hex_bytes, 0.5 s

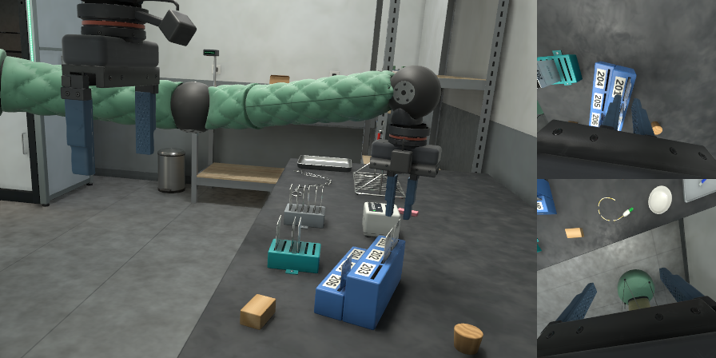R -162 105 507, 0 100 0, -25 0 -97, 110. L 245 246 794, 0 100 0, 89 0 -45, 20. Camera 392, 1 24 97, 100 -5 0

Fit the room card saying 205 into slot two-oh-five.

800803800800800801000800802863800800801D16
